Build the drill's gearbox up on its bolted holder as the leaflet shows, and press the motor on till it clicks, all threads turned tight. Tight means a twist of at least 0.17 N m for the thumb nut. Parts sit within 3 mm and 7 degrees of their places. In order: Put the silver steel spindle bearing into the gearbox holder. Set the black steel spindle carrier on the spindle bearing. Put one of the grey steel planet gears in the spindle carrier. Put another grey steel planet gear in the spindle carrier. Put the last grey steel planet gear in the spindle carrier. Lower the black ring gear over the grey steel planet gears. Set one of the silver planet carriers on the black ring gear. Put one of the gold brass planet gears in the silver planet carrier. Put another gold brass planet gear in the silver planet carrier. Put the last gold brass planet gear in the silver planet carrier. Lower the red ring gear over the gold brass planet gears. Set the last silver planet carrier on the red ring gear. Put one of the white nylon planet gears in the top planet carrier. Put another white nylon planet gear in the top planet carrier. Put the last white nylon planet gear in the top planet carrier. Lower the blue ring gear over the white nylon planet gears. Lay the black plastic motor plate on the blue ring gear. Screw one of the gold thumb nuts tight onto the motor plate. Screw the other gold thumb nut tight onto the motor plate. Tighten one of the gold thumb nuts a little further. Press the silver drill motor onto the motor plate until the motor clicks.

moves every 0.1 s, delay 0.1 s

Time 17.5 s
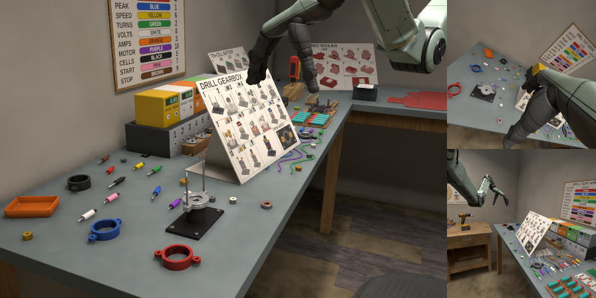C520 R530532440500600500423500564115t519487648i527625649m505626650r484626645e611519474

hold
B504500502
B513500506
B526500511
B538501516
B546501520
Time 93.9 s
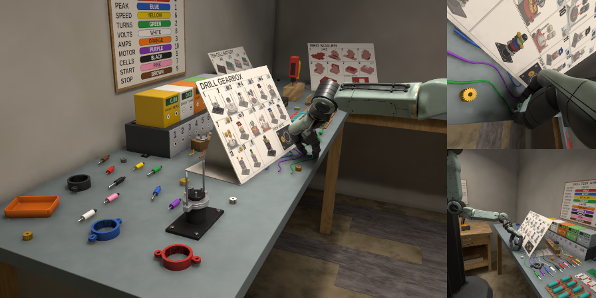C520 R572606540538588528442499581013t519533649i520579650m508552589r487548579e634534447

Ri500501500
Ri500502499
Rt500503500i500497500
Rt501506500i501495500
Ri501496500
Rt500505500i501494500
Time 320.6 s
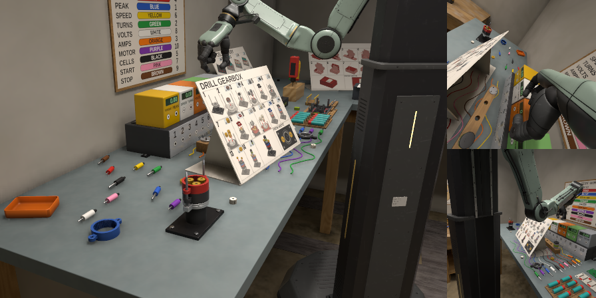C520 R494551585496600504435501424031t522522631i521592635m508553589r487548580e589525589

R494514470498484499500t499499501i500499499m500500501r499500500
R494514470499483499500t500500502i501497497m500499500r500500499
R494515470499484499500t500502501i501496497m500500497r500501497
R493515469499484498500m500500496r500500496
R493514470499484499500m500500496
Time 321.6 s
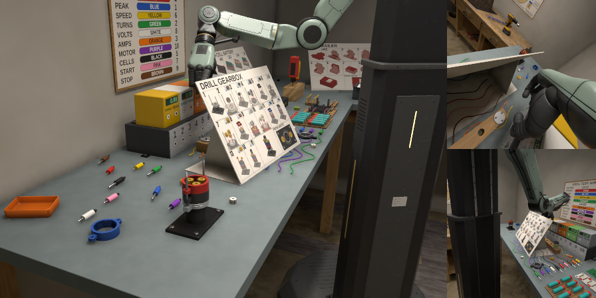C520 R488565556500600500484500401027t521524631i522589633m508552586r486549576e574517582

Rt500498500i500501499
R500499500
hold
R500501500
R500510500500501500500
R500520501
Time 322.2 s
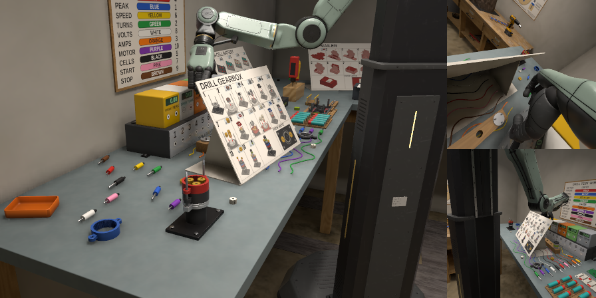C520 R488565555500600500485500401030t521522631i521591632m508553589r486548579e573516582

R500528501500501500500
R500533501500502500500
R500533500
R500532500
R500531500
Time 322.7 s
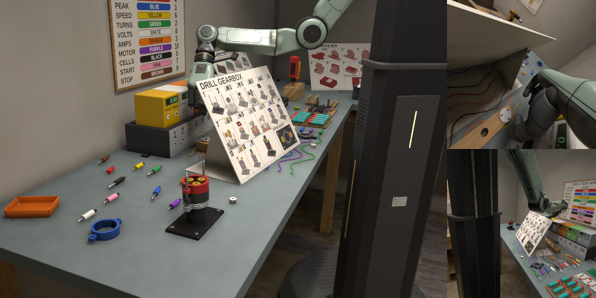C520 R488583555501600500483500401030t521522631i521591632m508553589r486548579e572516582

R500530500
R500525500
R501521500
R501516500
R500513500
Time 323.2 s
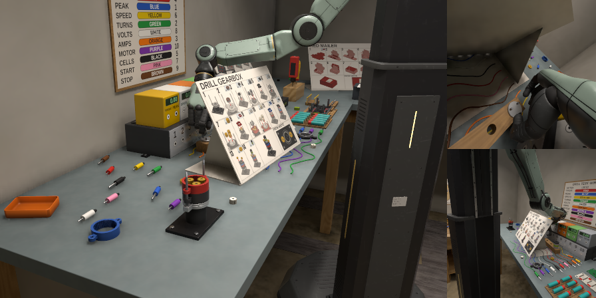C520 R488597555501600500483500401030t521522631i521591632m508553589r486548579e569514582

R500512500
R500511500
R500506500
hold
hold
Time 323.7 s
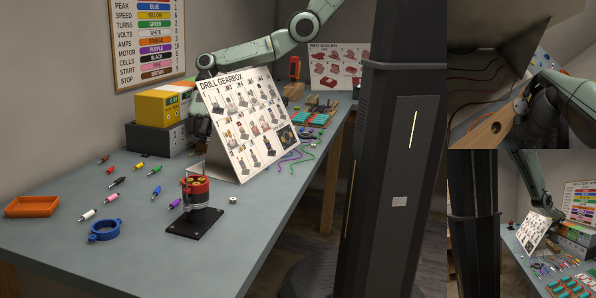C520 R488602555500600500483500401030t521522631i522590632m508553589r486548579e567512582

Rt500502498i500499498
Rt501505498i501495498
Rt501508499i501492499
R500500500t500510499i501490500
Rt500508500i501490500
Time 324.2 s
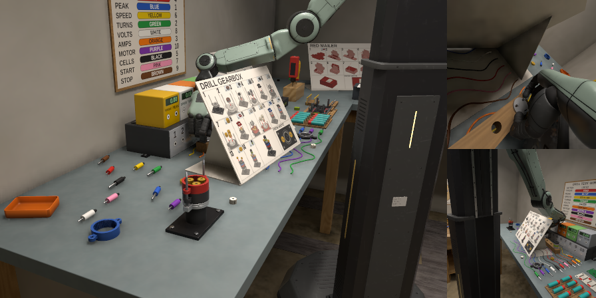C520 R488603556500600500483500401020t522528629i523583631m508553589r486548579e567512582

Rt499494500i500498500
Rt501500498i501497498m500500499r500500499
Rt501504497i501496497m500500496r500500497
Rt501504499i500498499r500500496
Rt500504499i500496499m500500496
